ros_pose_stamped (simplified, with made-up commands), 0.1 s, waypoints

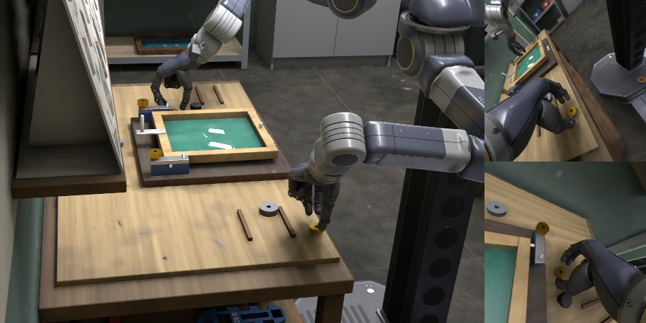R 514 -199 47, 0 -1 -100, 86 -51 0, 37, tips 15 21 124, 24 73 125, 7 73 126, -10 40 66, -22 39 59. L 323 351 49, -1 0 -100, 1 100 0, 38, tips 15 -21 124, 24 -73 126, 6 -73 126, -10 -40 66, -21 -39 59. Base. Camera 734 1411 727, -22 -86 -46, -97 22 5
right_pose: {position: {x: 0.5137, y: -0.1988, z: 0.0471}, orientation: {x: 0.868, y: 0.497, z: -0.001, w: 0.003}}
right_gripper: {position: 0.0368}
right_thumb: {thumb_x: 0.0150, thumb_y: 0.0208, thumb_z: 0.1243}
right_index: {index_x: 0.0237, index_y: 0.0726, index_z: 0.1251}
right_middle: {middle_x: 0.0066, middle_y: 0.0726, middle_z: 0.1256}
right_ring: {ring_x: -0.0099, ring_y: 0.0402, ring_z: 0.0656}
right_little: {little_x: -0.0216, little_y: 0.0394, little_z: 0.0590}
left_pose: {position: {x: 0.3230, y: 0.3513, z: 0.0487}, orientation: {x: -0.005, y: -1.000, z: 0.001, w: 0.004}}
left_gripper: {position: 0.0375}
left_thumb: {thumb_x: 0.0147, thumb_y: -0.0207, thumb_z: 0.1244}
left_index: {index_x: 0.0241, index_y: -0.0731, index_z: 0.1256}
left_middle: {middle_x: 0.0063, middle_y: -0.0732, middle_z: 0.1255}
left_ring: {ring_x: -0.0097, ring_y: -0.0400, ring_z: 0.0660}
left_little: {little_x: -0.0214, little_y: -0.0391, little_z: 0.0593}
base: {forward: 0.0000, left: 0.0000, turn_left: 0.000}

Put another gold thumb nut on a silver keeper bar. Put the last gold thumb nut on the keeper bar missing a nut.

right_pose: {position: {x: 0.5127, y: -0.2027, z: 0.0392}, orientation: {x: 0.868, y: 0.497, z: -0.001, w: 0.003}}
right_gripper: {position: 0.0371}
right_thumb: {thumb_x: 0.0152, thumb_y: 0.0218, thumb_z: 0.1243}
right_ring: {ring_x: -0.0099, ring_y: 0.0404, ring_z: 0.0654}
right_little: {little_x: -0.0208, little_y: 0.0392, little_z: 0.0581}
left_pose: {position: {x: 0.3228, y: 0.3514, z: 0.0386}, orientation: {x: -0.001, y: -1.000, z: 0.002, w: 0.003}}
left_gripper: {position: 0.0377}
left_thumb: {thumb_x: 0.0146, thumb_y: -0.0208, thumb_z: 0.1244}
left_index: {index_x: 0.0240, index_y: -0.0731, index_z: 0.1249}
left_middle: {middle_x: 0.0063, middle_y: -0.0733, middle_z: 0.1258}
left_ring: {ring_x: -0.0097, ring_y: -0.0400, ring_z: 0.0661}
left_little: {little_x: -0.0212, little_y: -0.0392, little_z: 0.0593}
base: {forward: 0.0000, left: -0.0004, turn_left: 0.000}
